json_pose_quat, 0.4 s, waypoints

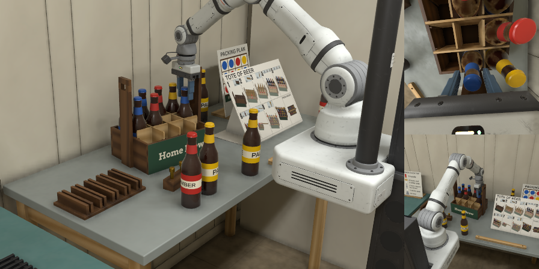R 709 -70 211, 0 0 -100, 99 -14 0, 46. Base. Camera -482 1273 733, 59 -72 -35, -77 -64 2
{"arm": {"position": [0.709, -0.070, 0.211], "rotation": [0.001, 0.755, 0.655, 0.002], "gripper": 0.046}, "base": [0.000, 0.000, 0.000]}

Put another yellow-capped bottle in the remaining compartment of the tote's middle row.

{"arm": {"position": [0.708, -0.070, 0.249], "rotation": [0.000, 0.758, 0.652, 0.002]}}
